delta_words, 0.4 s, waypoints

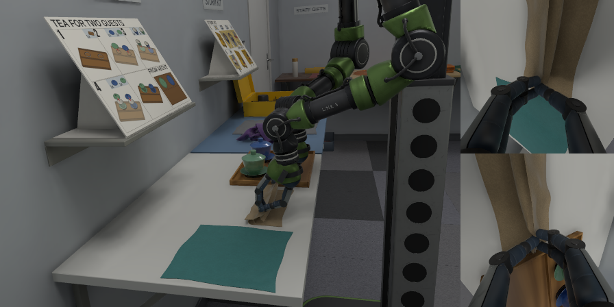R 116 462 1196, -48 86 15, -83 -50 24, 0, tips 0 -5 145, 12 6 146, -12 6 146. L 61 464 1004, -48 87 13, 84 50 -24, 0, tips 0 4 143, 12 -3 145, -12 -4 146. Base. Camera 511, -2 29 96, 100 7 0

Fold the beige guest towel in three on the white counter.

R right 32 down 20 near 10 tipaway 3 tipleft 10t500528481i500479489m500478488 L right 31 down 18 near 11 tipaway 3 tipleft 11t500476484i500519489m500520489 B500500500
